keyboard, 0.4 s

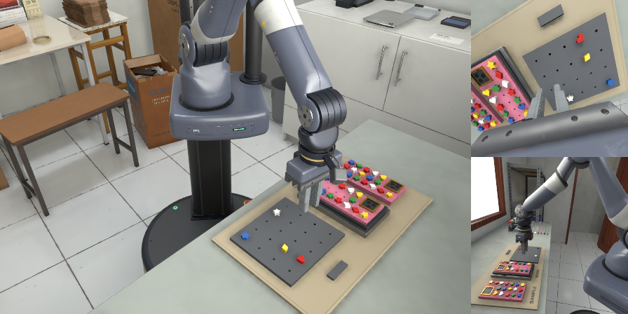R 154 579 626, 0 100 0, -81 0 -58, 21. Base. Camera 1470, 0 59 81, 100 1 0

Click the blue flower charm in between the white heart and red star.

> a80 f1 s28 e6
